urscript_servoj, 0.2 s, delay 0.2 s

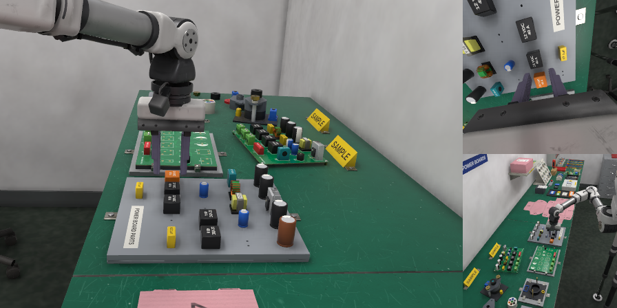R joints 74 102 -96 126 -83 78 -39, 621 -78 46, 0 0 -100, -100 0 0, 36. Torso joints 549. Base. Camera 620 -818 342, 14 93 -34, 99 -12 7
servoj([1.2935, 1.7827, -1.6686, 2.2005, -1.4522, 1.3661, -0.6859])
rq_move(172)
set_torso([0.549])
set_base([0.000, 0.000, 0.0000])

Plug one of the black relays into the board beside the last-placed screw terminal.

servoj([1.3319, 1.7704, -1.6953, 2.1686, -1.4743, 1.3579, -0.7558])
set_base([0.000, 0.000, -0.0001])
